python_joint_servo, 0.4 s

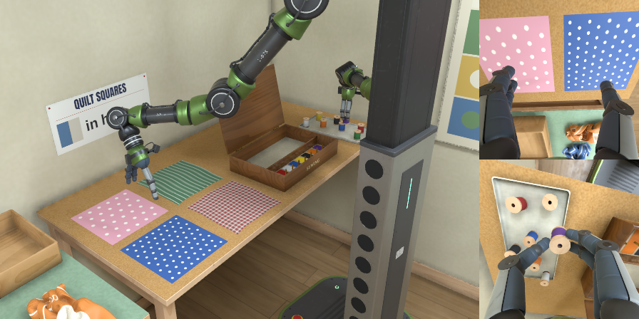R joints 29 -11 101 -27 -59 -135, 379 -432 122, 0 0 -100, -41 91 0, 22, tips 0 -21 145, 12 18 147, -12 19 147. L joints 41 32 52 -27 -114 -45, 443 593 168, 0 0 -100, -100 0 0, 126, tips 0 75 145, 12 -74 147, -12 -74 147. Torso joints 839. Base. Camera -760 1213 965, 66 -58 -48, -67 -74 -4
right.servo_j([0.499, -0.199, 1.762, -0.475, -1.025, -2.355])
right.gripper.move(0.022)
right.move_thumb(0.000, -0.021, 0.145)
right.move_index(0.012, 0.018, 0.147)
right.move_middle(-0.012, 0.019, 0.147)
left.servo_j([0.712, 0.567, 0.900, -0.477, -1.988, -0.791])
left.gripper.move(0.126)
left.move_thumb(0.000, 0.075, 0.145)
left.move_index(0.012, -0.074, 0.147)
left.move_middle(-0.012, -0.074, 0.147)
torso.move(0.839)
base.move(0.000, 0.000, 0.000)

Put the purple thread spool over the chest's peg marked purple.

right.servo_j([0.373, -0.315, 1.910, -0.362, -0.988, -2.554])
right.gripper.move(0.008)
right.move_thumb(0.000, -0.010, 0.142)
right.move_index(0.012, 0.010, 0.144)
right.move_middle(-0.012, 0.009, 0.143)
left.servo_j([0.712, 0.567, 0.899, -0.477, -1.988, -0.790])
